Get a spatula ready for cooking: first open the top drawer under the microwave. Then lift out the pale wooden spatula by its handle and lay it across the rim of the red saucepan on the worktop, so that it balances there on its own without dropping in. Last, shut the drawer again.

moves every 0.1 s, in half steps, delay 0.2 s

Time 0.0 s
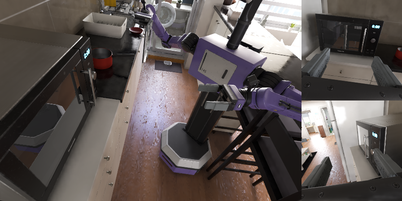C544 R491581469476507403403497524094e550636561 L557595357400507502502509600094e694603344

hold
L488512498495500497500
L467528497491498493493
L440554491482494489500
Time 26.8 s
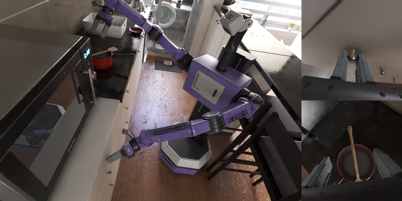C544 R426613507460582458428500569094e520612533 L469700340418541460504574567022e592647370

L490504498
L490504498
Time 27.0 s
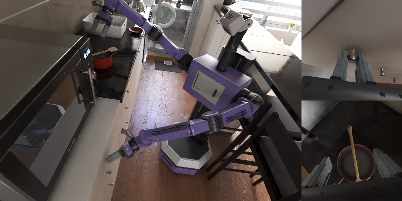C544 R426613507460582458428500569094e520612533 L468700340418541460504574567022e591648372

hold
L491504497
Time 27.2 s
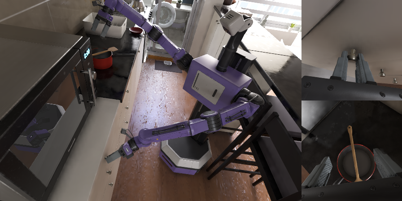C544 R426613507460582458428500569094e520612533 L468700340418541460504575567022e591649373

hold
L493504497
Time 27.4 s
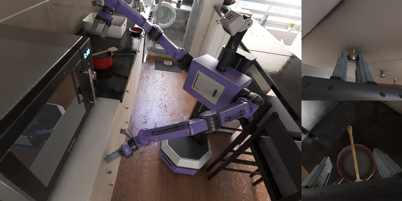C544 R426613507460582458428500569094e520612533 L467700340418541460504575567022e590650374

L491504497
hold
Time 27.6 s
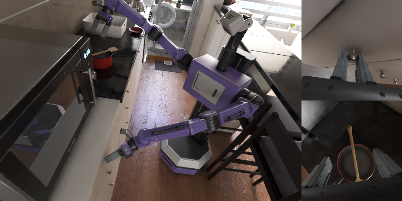C544 R426613507460582458428500569094e520612533 L467700340418540460504575567022e590650374

hold
hold
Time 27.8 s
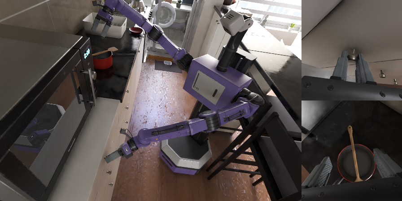C544 R427613507460582458428500569094e520612533 L467700340418540460504575566022e590651375

hold
R496504499 L496504499500500500500
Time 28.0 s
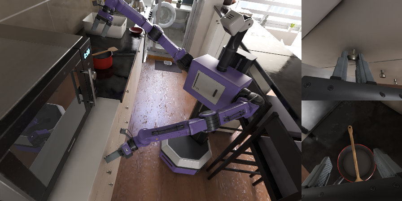C544 R427613507460582458428500569094e520612533 L467700340418540459504575566022e590651375

hold
hold
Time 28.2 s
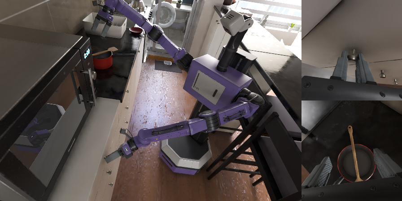C544 R427613507460582458428500569094e520612533 L467700340418540459504575566022e590651375

hold
L496504499500500500524
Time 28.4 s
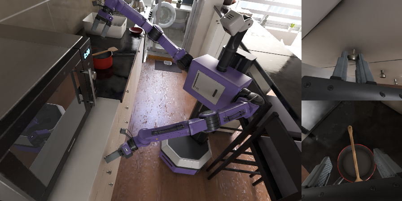C544 R426613507460582458428500569094e520612533 L467700340418540459504575566022e590650375

L494504499
L493504497
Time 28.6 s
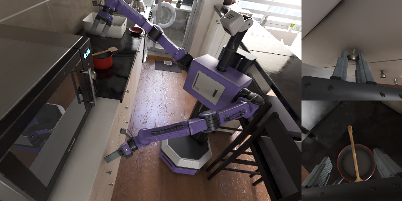C544 R427613507460582458428500569094e520612533 L467700340418540459504575566022e590651375

L498498498498500500500
R502496500
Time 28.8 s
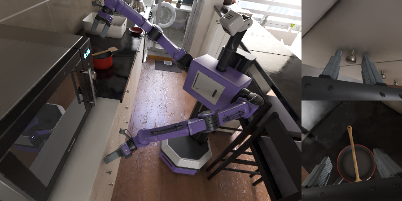C544 R426614507460582458428500569094e520612533 L466701340418540459504575566046e590651375

R500498500
hold
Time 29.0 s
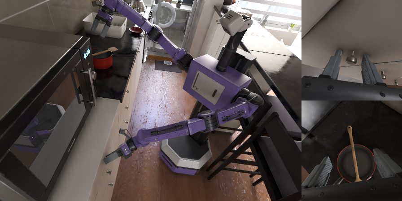C544 R426614507460582458428500569094e520612533 L466701340418540459504575566046e589652376

hold
R502500500 L504500499
